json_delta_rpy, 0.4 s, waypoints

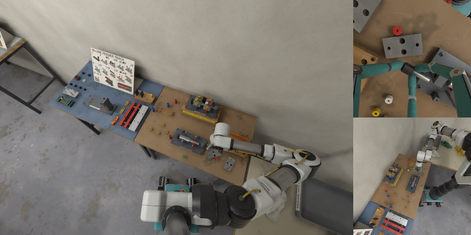R 373 -232 87, 0 0 -100, 34 94 0, 17, tips 0 -24 199, 9 6 199, -10 5 198. Base. Camera 39 -6 1171, 45 3 -89, 5 -100 0

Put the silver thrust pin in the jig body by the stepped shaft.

{"arm": {"position": {"x": -2.3, "y": 12.6, "z": -25.1}, "rotation": {"roll": 0.3, "pitch": -0.4, "yaw": -0.1}, "grip": 0.01, "thumb": {"thumb_x": 0.0, "thumb_y": 16.7, "thumb_z": -5.3}, "index": {"index_x": -16.1, "index_y": -13.7, "index_z": -8.0}, "middle": {"middle_x": 16.0, "middle_y": -12.7, "middle_z": -7.2}}, "base": {"forward": 0.3, "left": -0.2, "turn_left": 0.1}}
